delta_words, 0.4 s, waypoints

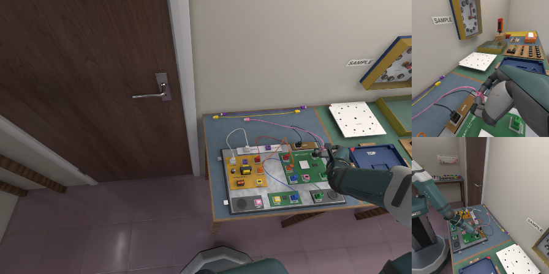R 442 663 359, -22 70 68, 96 5 26, 3, tips 19 34 106, 18 58 108, 6 46 62. Base. Head 77 58. Camera 742, 0 85 52, 100 0 0

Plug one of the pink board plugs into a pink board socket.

R near 1 tipaway 0 close 3t500511494i502489494m500500500 B406505442 E499500
